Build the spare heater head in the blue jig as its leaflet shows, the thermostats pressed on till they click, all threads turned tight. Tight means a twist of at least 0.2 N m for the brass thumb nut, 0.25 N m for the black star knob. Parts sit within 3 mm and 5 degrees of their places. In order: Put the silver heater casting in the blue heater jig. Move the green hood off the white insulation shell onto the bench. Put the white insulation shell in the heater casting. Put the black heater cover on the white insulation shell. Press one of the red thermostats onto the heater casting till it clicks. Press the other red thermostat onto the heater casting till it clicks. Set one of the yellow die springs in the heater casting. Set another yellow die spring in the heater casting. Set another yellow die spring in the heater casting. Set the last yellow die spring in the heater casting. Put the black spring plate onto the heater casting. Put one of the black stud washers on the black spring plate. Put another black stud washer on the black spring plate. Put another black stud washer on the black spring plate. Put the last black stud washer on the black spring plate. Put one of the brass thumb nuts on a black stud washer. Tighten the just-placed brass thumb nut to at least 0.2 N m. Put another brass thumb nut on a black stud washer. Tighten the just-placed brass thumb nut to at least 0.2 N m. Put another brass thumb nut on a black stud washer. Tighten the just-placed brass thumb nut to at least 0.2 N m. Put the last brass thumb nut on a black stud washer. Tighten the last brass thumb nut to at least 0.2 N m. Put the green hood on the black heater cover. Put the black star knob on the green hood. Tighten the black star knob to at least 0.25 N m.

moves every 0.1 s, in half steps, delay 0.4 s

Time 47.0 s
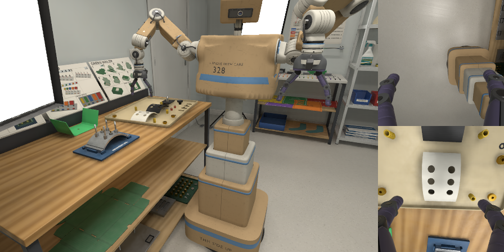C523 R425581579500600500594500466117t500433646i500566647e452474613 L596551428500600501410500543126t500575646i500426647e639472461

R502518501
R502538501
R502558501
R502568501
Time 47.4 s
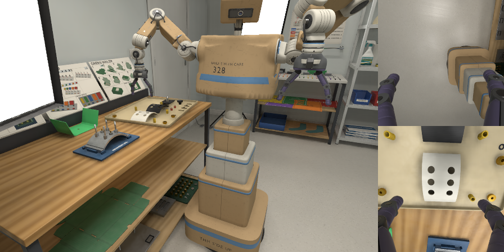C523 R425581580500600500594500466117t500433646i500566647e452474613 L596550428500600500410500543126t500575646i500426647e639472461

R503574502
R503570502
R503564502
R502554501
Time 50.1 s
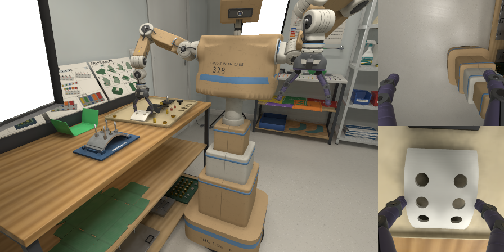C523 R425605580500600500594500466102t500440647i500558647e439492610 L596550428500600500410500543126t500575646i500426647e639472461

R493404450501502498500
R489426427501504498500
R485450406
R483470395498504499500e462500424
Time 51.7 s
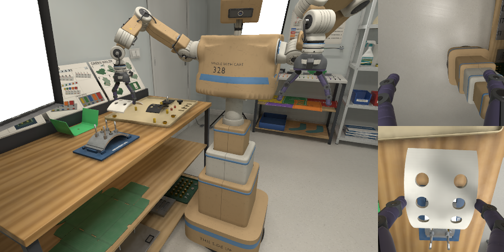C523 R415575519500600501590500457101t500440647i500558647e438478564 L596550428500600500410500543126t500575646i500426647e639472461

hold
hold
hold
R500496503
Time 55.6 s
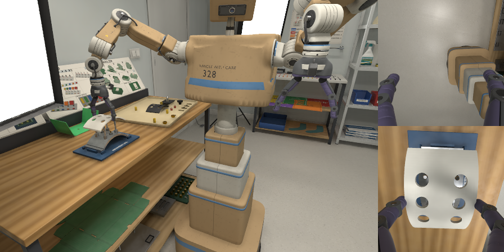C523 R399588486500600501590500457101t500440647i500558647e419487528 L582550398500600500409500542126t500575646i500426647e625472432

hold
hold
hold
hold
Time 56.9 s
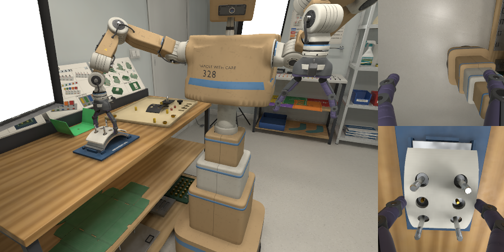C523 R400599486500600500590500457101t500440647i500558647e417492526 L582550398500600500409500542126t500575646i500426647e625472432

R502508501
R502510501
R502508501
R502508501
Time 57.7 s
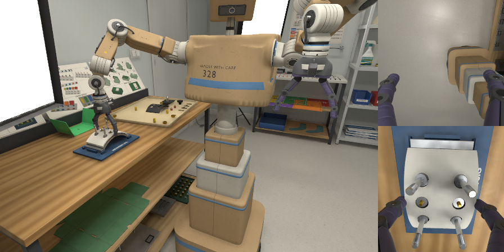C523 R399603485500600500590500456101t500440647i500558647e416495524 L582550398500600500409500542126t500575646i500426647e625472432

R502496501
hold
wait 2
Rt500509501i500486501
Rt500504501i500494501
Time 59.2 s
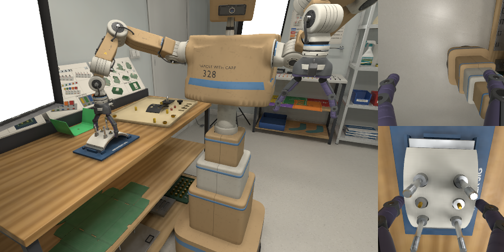C523 R400604485500600500590500456116t500432646i500565647e416495524 L582550398500600500409500542126t500575646i500426647e625472432

R502438504
R505418504
R504418515
R504432535500498500500
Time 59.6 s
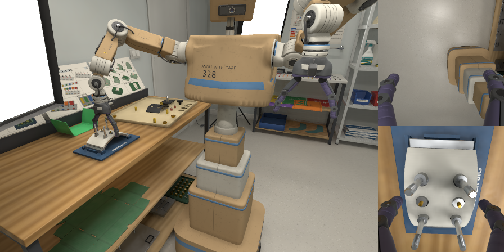C523 R399601485500600500590500456118t500432646i500567647e417493525 L582550398500600500409500542126t500575646i500426647e625472432

R507452565
R509466592501496498500
R510478607503494500500
R510490610503494500500
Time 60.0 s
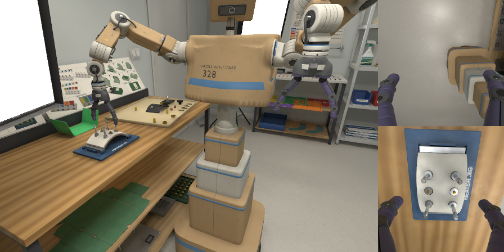C523 R400585489500600499590500456118t500432646i500567647e419484533 L582550398500600500409500542126t500575646i500426647e625472432

R511496613503494500500
R512498611502494501500e520506594
R514498612502494501500e531494588
R512496614503496500500e541484578
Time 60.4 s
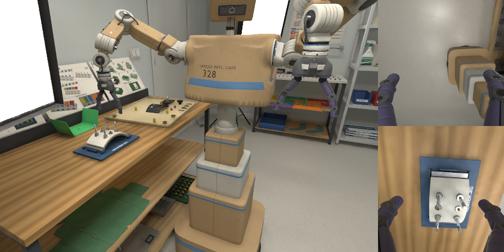C523 R402581511500600499592500460118t500432646i500567647e419482554 L582550398500600500409500542126t500575646i500426647e625472432

R513496610503496500500e546478562
R512498604503494500500
R509498584
R507496560500498500500
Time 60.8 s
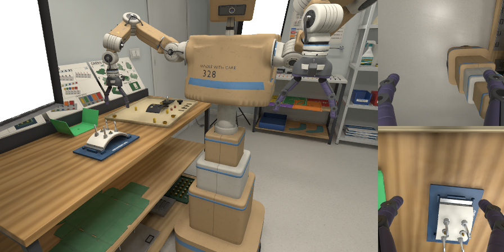C523 R403581532500600499593500463118t500432646i500567647e426482574 L582550398500600501409500542126t500575646i500426647e625472432

R505496534500498500500
hold
hold
hold
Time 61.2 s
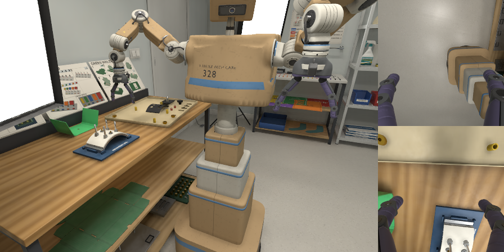C523 R405581550500600499594500466118t500432646i500567647e435478584 L582550398500600500409500542126t500575646i500426647e625472432

hold
B496500500
B486500500
B475500500
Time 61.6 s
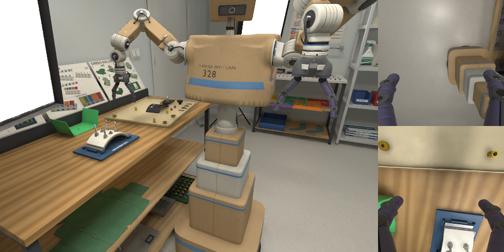C523 R405581550500600500594500467118t500432646i500567647e435478584 L582550398500600500409500542126t500575646i500426647e625472432

B463500500
B454501500
B444501500
B438500500
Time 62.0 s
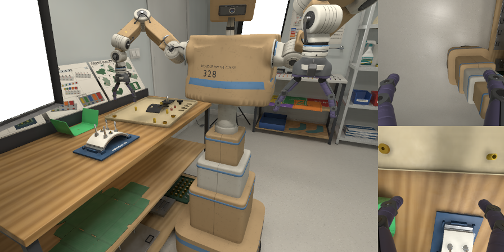C523 R408581557500600500594500467118t500432646i500567647e438478589 L585550404500600500409500542126t500575646i500426647e628472437

B432500500
B431501500
B430501500
B432500500
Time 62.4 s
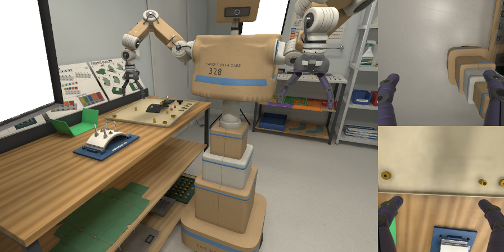C523 R419581578500600500594500467118t500432646i500567647e448478609 L596550426500600500409500542126t500575646i500426647e637472457

B436500500
B443501500
B450501500
B459500500
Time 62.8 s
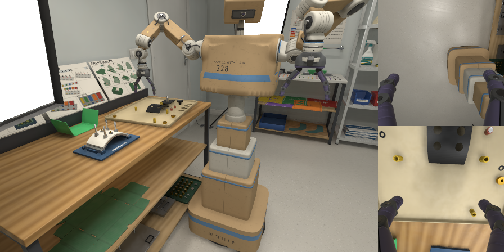C523 R431581604500600499594500467118t500432646i500567647e460478634 L608550452500600500409500542126t500575646i500426647e649472482

B471500500
B483500500
hold
hold
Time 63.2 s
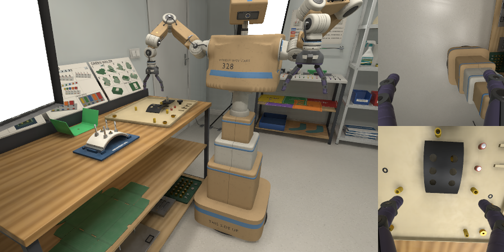C523 R439581620500600499594500467118t500432646i500567647e468478653 L616550468500600500409500542126t500575646i500426647e658472501

hold
hold
hold
hold
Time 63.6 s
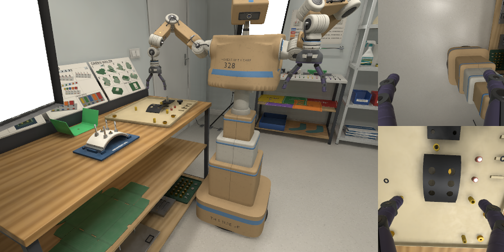C523 R440581624500600500594500467118t500432646i500567647e470478657 L617550471500600500409500542126t500575646i500426647e660472505

hold
hold
R503518500
R503540500
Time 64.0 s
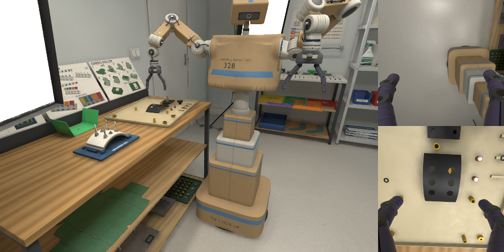C523 R440581624500600500594500467118t500432646i500567647e471478657 L617550472500600500409500542126t500575646i500426647e660472505

R502560501
R502568501
R503572500
R504572498
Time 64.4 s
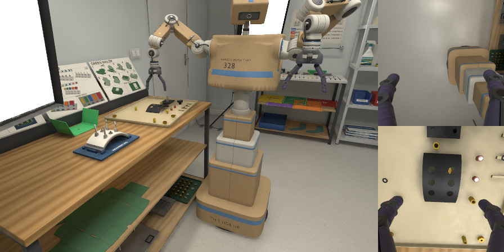C523 R440587623500600500594500467118t500432646i500567647e468480657 L617550471500600500409500542126t500575646i500426647e660472505

R503566500
R504556501502500501500
R503542502
R503528500
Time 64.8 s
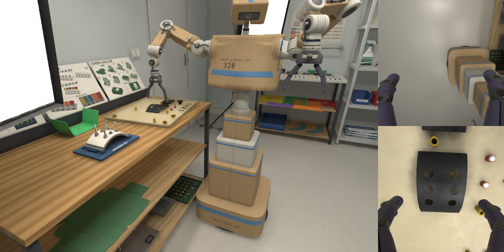C523 R440601623501600500594499467118t500432646i500567647e461490655 L617550471500600500409500542126t500575646i500426647e660472505

R502514501
hold
hold
hold
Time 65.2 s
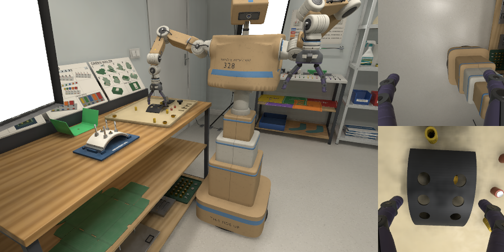C523 R441611623501600500594500467118t500432646i500567647e457497653 L617550471500600500409500542126t500575646i500426647e660472505

Rt500505500i500496500
hold
Ri500496500
Rt500502500i500496500
Ri500496500
Rt500497500i500496500
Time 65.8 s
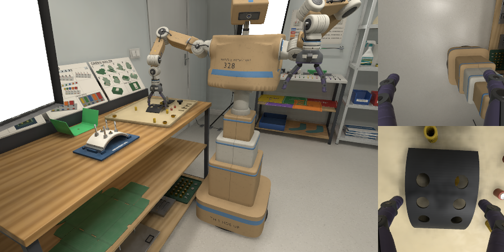C523 R440611623500600500594500467113t500435646i500565647e456498653 L617550471500600500409500542126t500575646i500426647e660472505

Ri500496500
Ri500496500
Ri500496500
Ri500496500
Ri500500499
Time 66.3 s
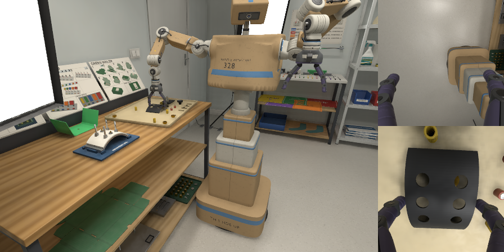C523 R440611623500600500594500467106t500436646i500560647e456498653 L617550471500600500409500542126t500575646i500426647e660472505

Rt500507501i500495501
Rt500511501i500489501
Rt500514501i500483501
Rt500511501i500482501
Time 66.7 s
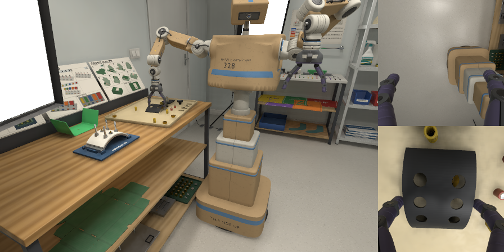C523 R440611623500600500594500467105t500434646i500556647e456498653 L617550471500600500409500542126t500575646i500426647e660472505

Rt500512501i500481501
R503486500t500511501
R503466500
R502438501
R502410501
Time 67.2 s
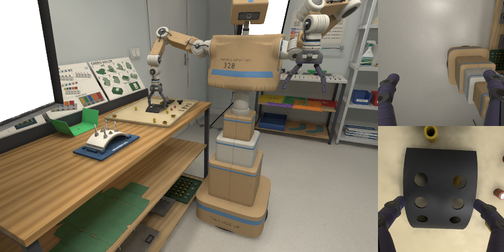C523 R440611623500600500594500467102t500438646i500556647e456498653 L617550471500600500409500542126t500575646i500426647e660472505

R503394492
R503390480500502500500
R500398460
R496416435498502499500
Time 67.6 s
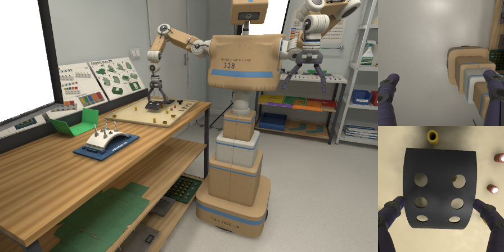C523 R440600623500600500594500467102t500438646i500556647e461490655 L617550471500600500409500542126t500575646i500426647e660472505

R493440412500504497500
R492464397
R492482390500504500500e453508415
R493492385499506502500e462502404
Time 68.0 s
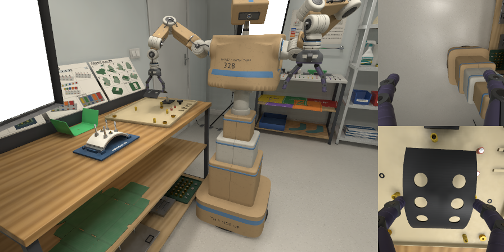C523 R440580615499600500594501465101t500438646i500556647e466480654 L617550471500600500409500542126t500575646i500426647e660472505

R493496385497506500500e472496397
R493496385497504500500
R492496387497504500500
R492496390497504500500
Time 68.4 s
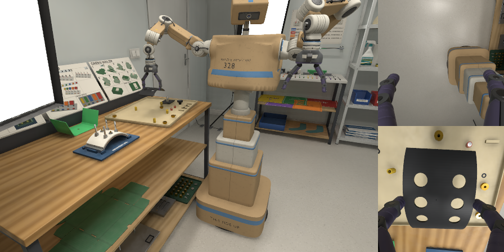C523 R437575590500600501592501461101t500438646i500556647e458481638 L617550471500600500409500542126t500575646i500426647e660472505

R494496401
R498496426496502502500
R499496457
hold
